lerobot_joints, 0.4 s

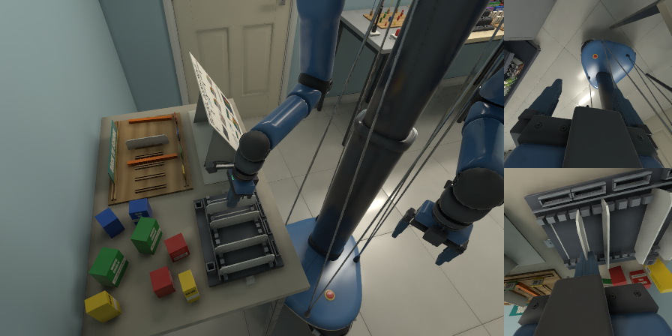R joints -5 -27 120 -11 -81 -141, 320 -233 77, 24 -16 -96, 55 84 0, 2. L joints 6 -49 144 0 -96 -6, 150 223 153, 0 0 -100, 0 -100 0, 94. Torso joints 845. Base. Camera 645 98 762, -51 -41 -76, -65 76 3
{"right_j1.pos": -5.4, "right_j2.pos": -26.9, "right_j3.pos": 120.3, "right_j4.pos": -10.5, "right_j5.pos": -80.6, "right_j6.pos": -140.7, "right_grip.pos": 2, "left_j1.pos": 5.9, "left_j2.pos": -48.9, "left_j3.pos": 144.4, "left_j4.pos": 0.0, "left_j5.pos": -95.5, "left_j6.pos": -6.1, "left_grip.pos": 100, "t1.pos": 845.0, "forward.pos": 0.0, "left.pos": 0.0, "turn_left.pos": 0.0}

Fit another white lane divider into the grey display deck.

{"right_j1.pos": -4.9, "right_j2.pos": -26.8, "right_j3.pos": 118.9, "right_j4.pos": -9.9, "right_j5.pos": -79.3, "right_j6.pos": -141.0, "right_grip.pos": 0, "left_j1.pos": 5.9, "left_j2.pos": -48.9, "left_j3.pos": 144.4, "left_j4.pos": 0.0, "left_j5.pos": -95.5, "left_j6.pos": -6.0, "left_grip.pos": 100, "t1.pos": 845.0, "forward.pos": 0.1, "left.pos": 0.0, "turn_left.pos": 0.0}
